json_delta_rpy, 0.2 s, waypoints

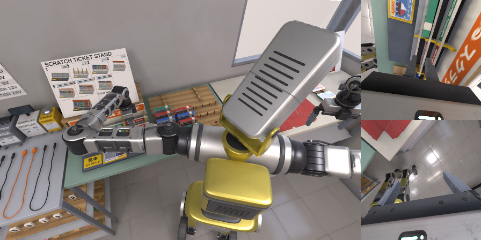R 285 -373 277, 0 0 -100, 0 -100 0, 110. L 265 507 134, 0 0 -100, 86 51 0, 22. Base. Camera -286 97 852, 64 16 -75, 20 -98 -3

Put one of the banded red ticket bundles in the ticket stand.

{"right": {"position": {"x": 0.2, "y": 0.1, "z": -0.1}}, "left": {"position": {"x": 29.4, "y": -47.8, "z": -0.2}, "rotation": {"roll": 0.0, "pitch": -0.2, "yaw": -0.4}}, "base": {"forward": -0.1, "left": 0.0, "turn_left": 0.0}}
